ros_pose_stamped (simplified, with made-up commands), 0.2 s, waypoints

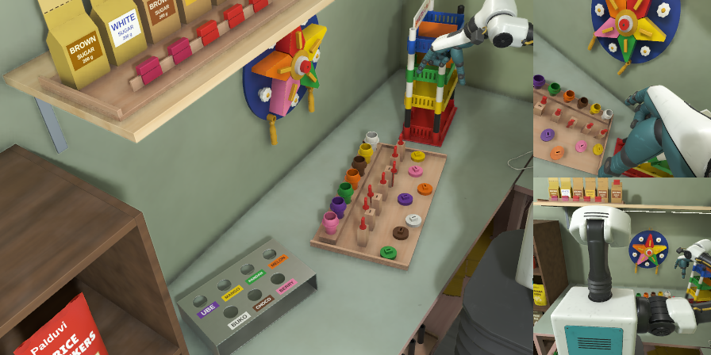R 443 -413 385, 7 6 -100, 99 8 8, 72, tips 15 -12 123, 15 105 124, 6 44 74, -10 40 66, -21 39 60. Base. Camera -59 928 1250, 50 -58 -65, -81 -58 -10
pose: {position: {x: 0.4431, y: -0.4128, z: 0.3850}, orientation: {x: 0.676, y: 0.736, z: 0.046, w: 0.007}}
gripper: {position: 0.0720}
thumb: {thumb_x: 0.0151, thumb_y: -0.0123, thumb_z: 0.1230}
index: {index_x: 0.0150, index_y: 0.1054, index_z: 0.1237}
middle: {middle_x: 0.0061, middle_y: 0.0440, middle_z: 0.0741}
ring: {ring_x: -0.0103, ring_y: 0.0398, ring_z: 0.0659}
little: {little_x: -0.0214, little_y: 0.0388, little_z: 0.0601}
base: {forward: 0.0000, left: 0.0000, turn_left: 0.000}

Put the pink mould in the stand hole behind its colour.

pose: {position: {x: 0.4680, y: -0.4217, z: 0.3332}, orientation: {x: 0.678, y: 0.732, z: 0.059, w: 0.010}}
gripper: {position: 0.0716}
thumb: {thumb_x: 0.0149, thumb_y: -0.0120, thumb_z: 0.1231}
index: {index_x: 0.0149, index_y: 0.1057, index_z: 0.1242}
middle: {middle_x: 0.0061, middle_y: 0.0439, middle_z: 0.0740}
ring: {ring_x: -0.0104, ring_y: 0.0400, ring_z: 0.0657}
little: {little_x: -0.0215, little_y: 0.0393, little_z: 0.0603}
